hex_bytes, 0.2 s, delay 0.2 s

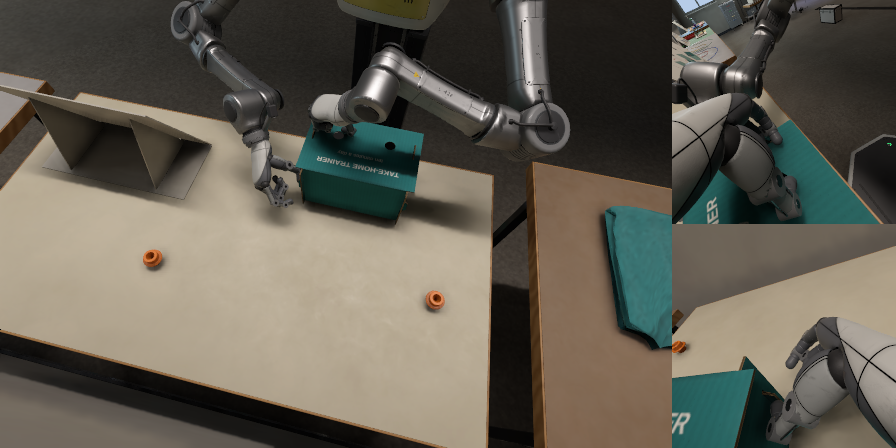R -76 728 462, 76 62 -20, -38 17 -91, 29, tips 15 19 122, 16 82 123, 6 47 80, -11 43 71. L 13 651 608, 10 97 23, 91 0 -41, 28, tips 15 -20 122, 17 -81 123, 7 -47 80, -11 -43 71. Base. Camera 797, 3 89 46, 100 -3 0

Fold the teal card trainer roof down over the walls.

73C8796007E878D80AAA57F77BB83880084A8448008008008008008008688825FA7FB7E57E3A947F384A82F7F47BA838800800800800800800800800800
